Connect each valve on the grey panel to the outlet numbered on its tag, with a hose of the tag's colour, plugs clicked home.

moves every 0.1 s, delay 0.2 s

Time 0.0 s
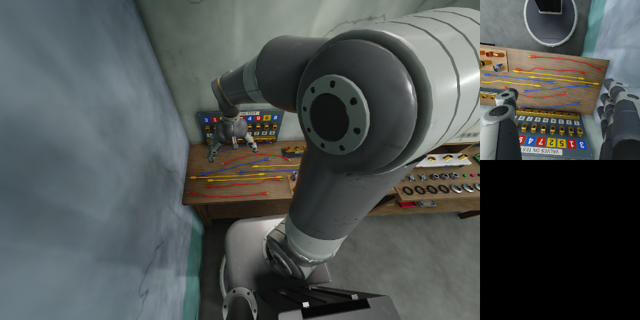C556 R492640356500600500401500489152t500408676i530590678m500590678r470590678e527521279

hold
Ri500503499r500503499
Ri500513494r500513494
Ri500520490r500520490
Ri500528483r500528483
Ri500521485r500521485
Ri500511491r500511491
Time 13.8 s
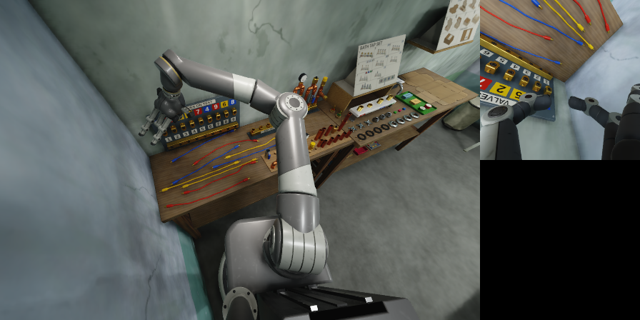C556 R421635390465593508450488415028t500473658i530625657m500525660r470625657e538593360

R500515500e501516500
R501515500e501515500
R501514500e501515499
R500518500e500518499
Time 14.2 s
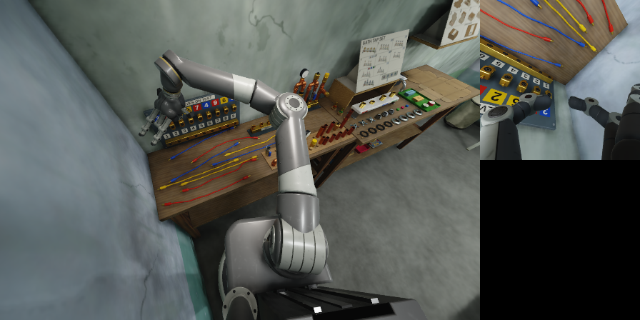C556 R421636390465593508450488415028t500473658i530625657m500525660r470625657e538593360

R499521500e500521500
R500519500e500519500
R500518499e501519500
R500517499e500518500
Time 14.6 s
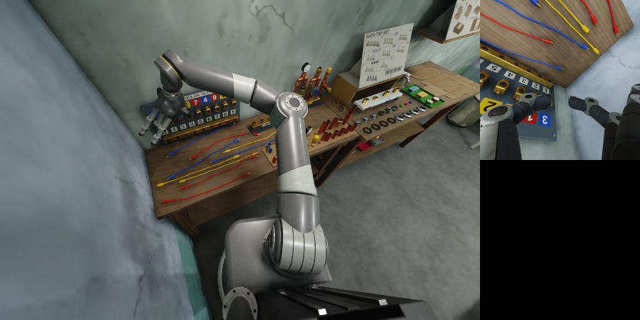C556 R421635391465593508450488415028t500473658i530625657m500525660r470625657e538593360

R500517500e500517500
R500517500e500517500
R501517500e501517500
R500517500e501517500
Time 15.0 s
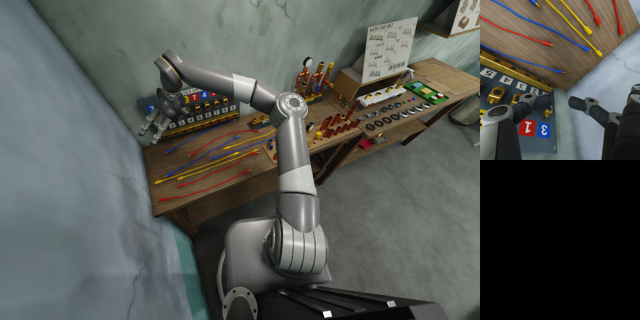C556 R421635390465593508450488415028t500473658i530625657m500525660r470625657e538593360

R500515500e500516500
R500516500e500516500
R500516500e500516500
R500515500e500516499
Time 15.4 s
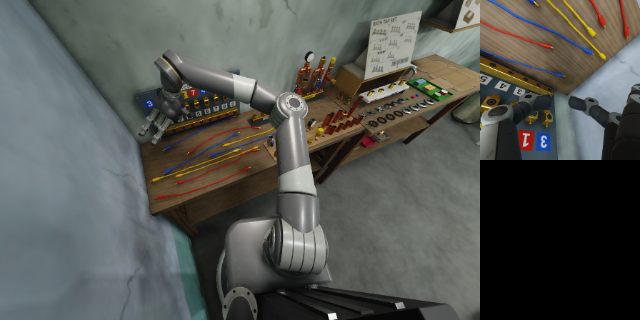C556 R421635390465593508450488415028t500473658i530625657m500525660r470625657e538593360

R500518500e500519499
R500521500e500522500
R500521500e501521500
R500518500e500518500
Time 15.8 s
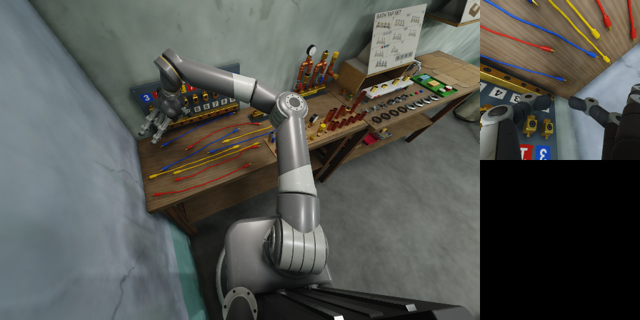C556 R421635390465593508450488415028t500473658i530625657m500525660r470625657e538592360

R500513500e500516499
R500508500e500512499
R500504500
hold
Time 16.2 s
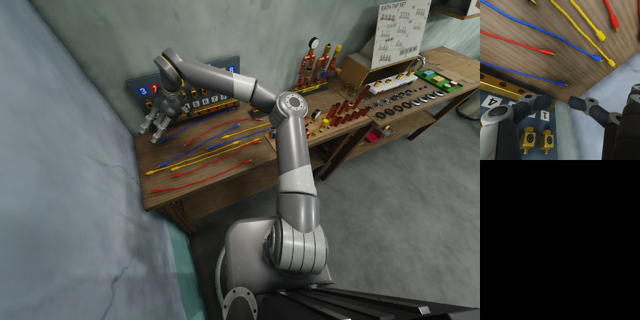C556 R421634390465593508450488415028t500473658i530625657m500525660r470625657e538592360

hold
hold
hold
R500501500t500498500m500501500
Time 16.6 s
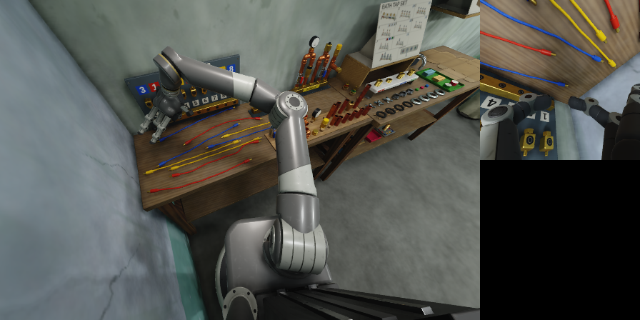C556 R421633390465593508450488415028t500473658i530625657m500525660r470625657e538593360

R494505502501499500500t500493500m500507500
R485511504501496500500
R474518507502493500500m500505500
R466523509503490500500e469514501
R461526510504489501500e463518501
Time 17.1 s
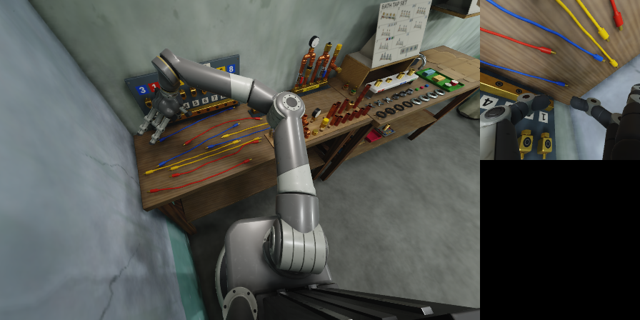C556 R418636391465593507452489413037t500469658i530625657m500529660r470625657e535594360

R461528511504490501500e463518499
R469530509504492501500e471519499
R478532506503494501500
R488526504502496501500
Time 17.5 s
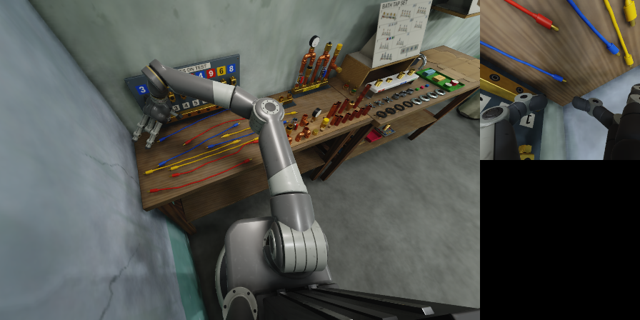C556 R402647396464593506466493406041t500467658i530625657m500531660r470625657e519600360

R496518501
R500509500
hold
R500500500
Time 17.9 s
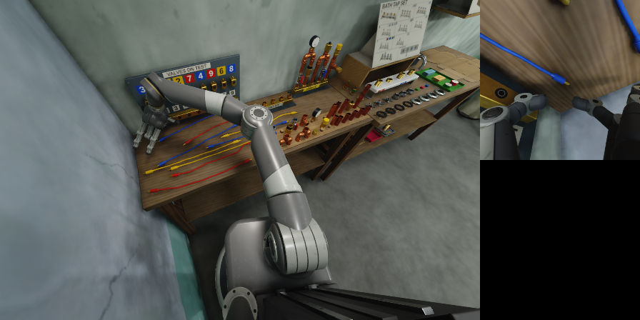C556 R396658397463593506472495404041t500466658i530625657m500531660r470625657e514606360

hold
hold
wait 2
R501510499
R502520499
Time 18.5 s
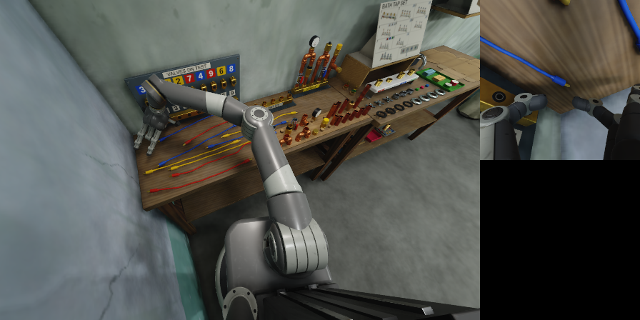C556 R396659398463593506472495404041t500466658i530625657m500531660r470625657e514606360

R502525500e504515502
R501524500e501518502
R500520499
R500514499500501500500
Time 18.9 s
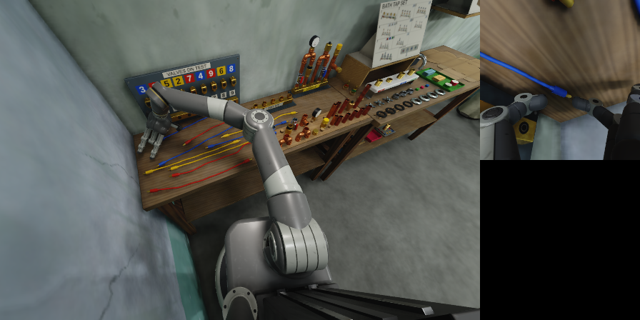C556 R396667397463593506472495404041t500466658i530625657m500531660r470625657e515610361

R501507499
Ri500499501
Ri500499501
R500506499499500500500t500499502
hold
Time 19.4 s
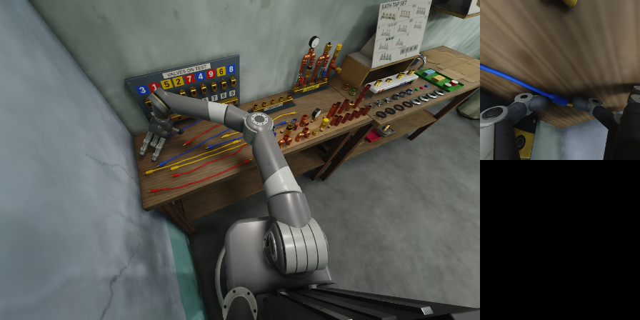C556 R396671398463592507472496404040t500467656i530625656m500531660r470625657e515614361

Rt500499503
Rt500504502i500499500m500496500
R501505499499497499500t500512502m500488500
R501505498498494498500t500511501m500488500
R500504497499493498500t500510501m500488500
R500504497499493498500t500500501m500499499
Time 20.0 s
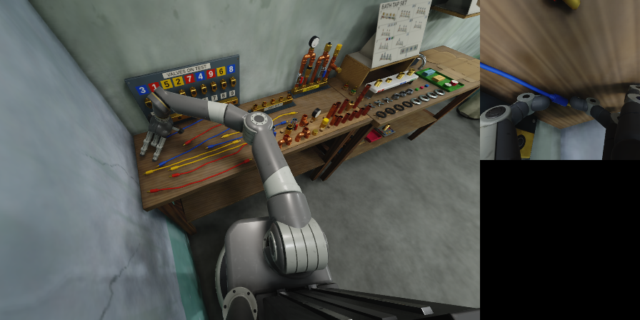C556 R396671398463593505474495403028t500473657i530623658m500524660r470625657e515614361

R500504498t500498499i500502498m500495497r500499501
Rt500501498i500499501m500491495r500495504
Rt500503498i500495504m500489495r500491508
Ri500492506m500490496
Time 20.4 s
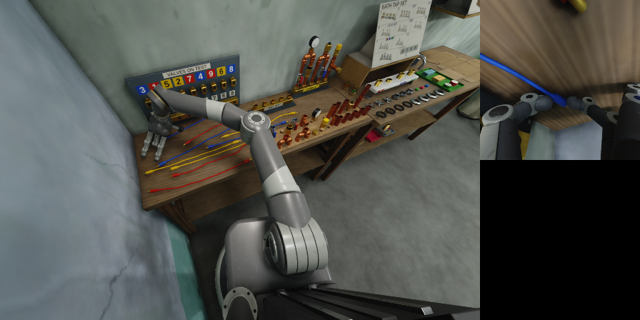C556 R396671397465594501481494402022t500475657i530621660m500520660r470624657e513612360

R500503500501499500500t500504499i500490507m500490496r500492506
Ri500490507r500492506
R502502502501499499500t500505499i500491507r500492506
R505500503500499499500m500490495r500492505
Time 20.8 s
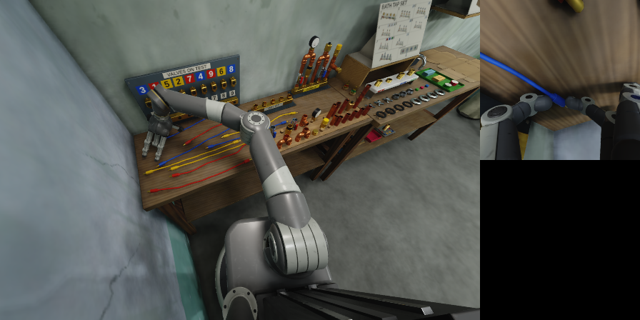C556 R396671396465594499481492402020t500475657i530617664m500519660r470614666e512613360

R509498505500498499500m500489495r500496502
R515497506499496500500
R524497508498495500500r500496502e516501504
R531498511498495499500t500505498i500497502r500494503e523501503
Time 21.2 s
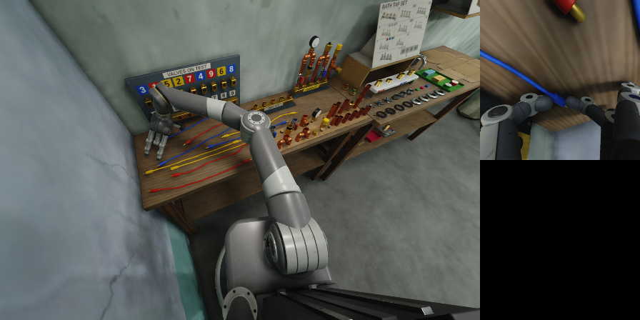C556 R399670397466594496483490402020t500475657i530611668m500519661r470606671e512612360

R535499513499494499500t500505499m500490495r500493504e523500504
R535499512499494499500t500506498m500489494r500495503
R535500512498495499500r500496502
R535500512498495499500
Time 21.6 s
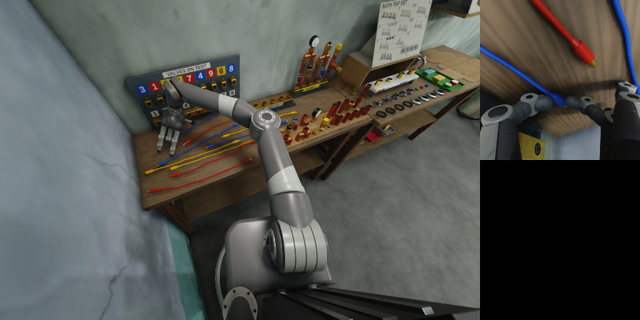C556 R413669401467594491491488401020t500476657i530608671m500519661r470600674e522612362

R534500512498494499500
R533500512499495499500e519499500
R529502511501496499500r500498500e518500500
R525503508501497499500t500504499m500490495e516501500
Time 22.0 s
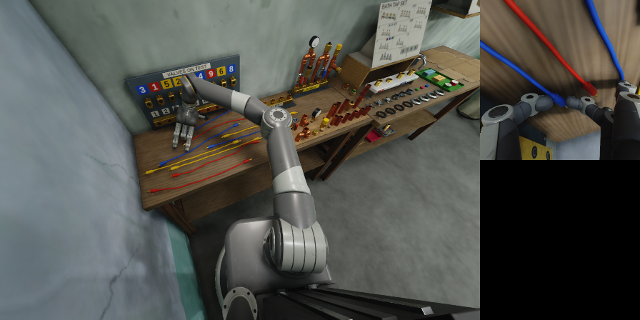C556 R428669407469594486499485401019t500476657i530608671m500519661r470597676e531610362

R520502506502498500500m500491495
R515503505m500490495
R508502503t500505498m500489494
R502502502501499499500m500488494
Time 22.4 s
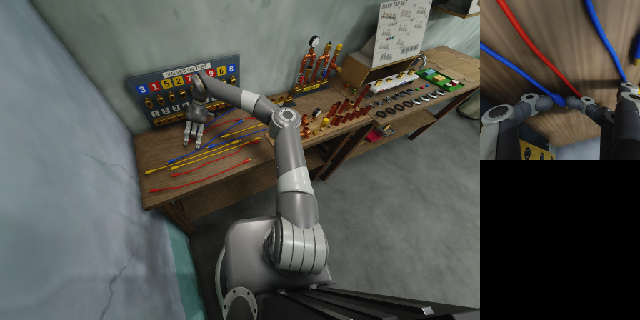C556 R438670410470594486503487401019t500476657i530611668m500519662r470595676e539610362

hold
hold
hold
Rt500503499i500501499m500492495r500508497
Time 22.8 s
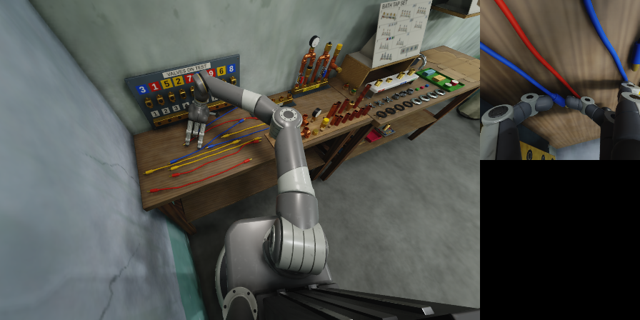C556 R440670410471595486503486401019t500476657i530612668m500519662r470595676e540610362

Rt500500501i500507495m500500497r500520489
Rt500498501i500508494m500505498r500522487
Rt500497501i500510492m500505498r500518488
Ri500508493m500504499r500513490
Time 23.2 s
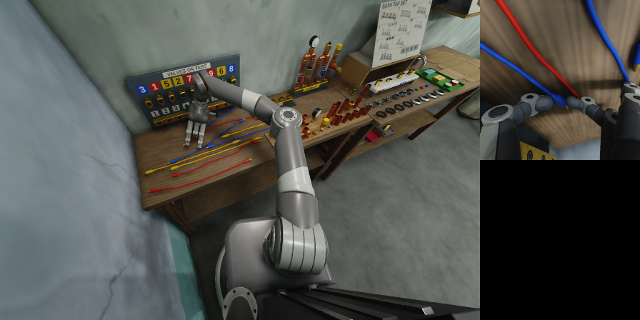C556 R440670410471595486503487401021t500476657i530615665m500520661r470608670e540610362

R500501500t500497501m500502500
Rt500497502
Rt500497502
Rt500497502
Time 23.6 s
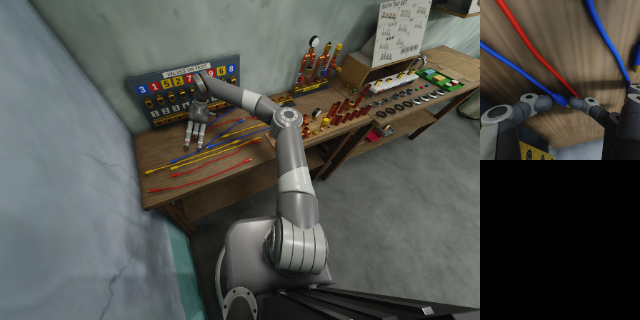C556 R440670410471595487503488401026t500475657i530623659m500524660r470624658e541610362

Rt500497502
hold
R500499500t500497502
R500492500501500500500
R499484499502499501500
R496475492503496501500t500501499
R493472484503491500500e499484498
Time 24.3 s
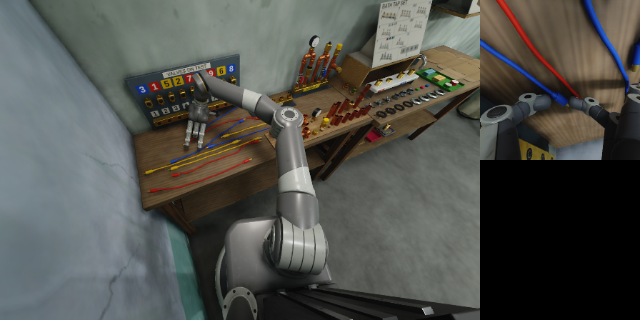C556 R440669410471595488503488401029t500472659i530623659m500524660r470624657e541609362

R488473474502485500500e495486498
R485477466502481500500e491486499
R486489469502482500500t500501500
R490500477501486501500
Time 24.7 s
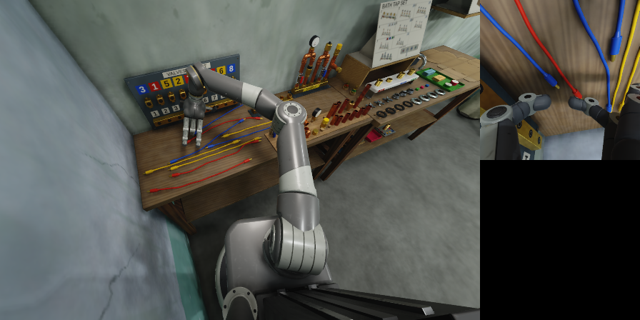C556 R437657404471595488517493402028t500473658i530623659m500524660r470624657e541602361

R495510488500492501500
R498513496
R500508499
hold
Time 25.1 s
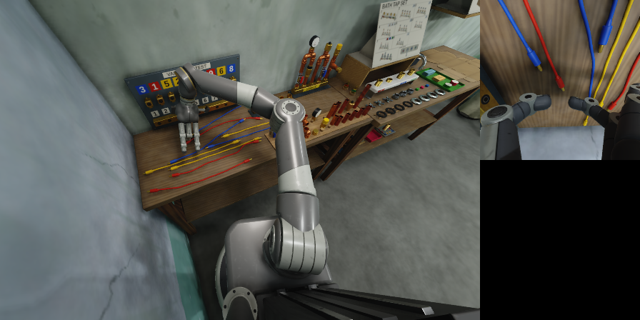C556 R432656393474595485537495407028t500473658i530623659m500524660r470624657e539601361

hold
R500500500
hold
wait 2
R499510500
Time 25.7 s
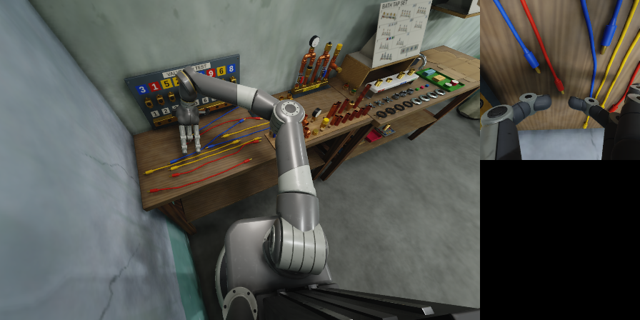C556 R432659393474595484537495407027t500473658i530623659m500524660r470624657e539602361

R498521499e499512502
R497526499e497517503
R498524499500499499500e497517502
R500519499e499511501
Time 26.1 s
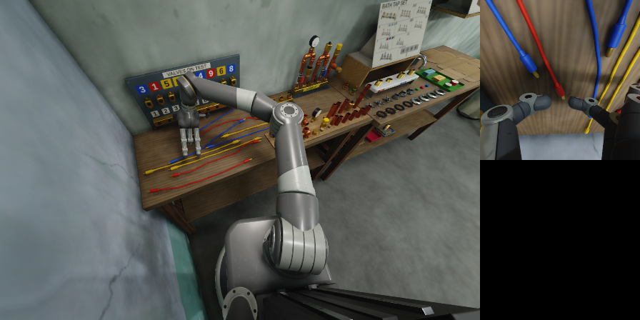C556 R432665393474595484537495407027t500473658i530623659m500524660r470624657e539604362

R500514500500500500500
Ri500502498
R501507500
hold
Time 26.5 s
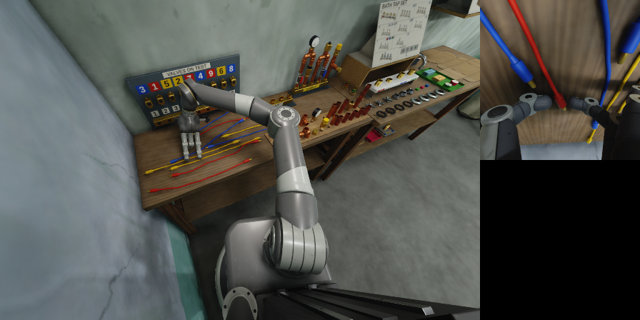C556 R431671393475595483538494408027t500474657i530625657m500524660r470624657e538609363

Ri500501499
Rt500502501i500499500m500496500
Rt500503501m500495500
hold
Rt500503501m500495500
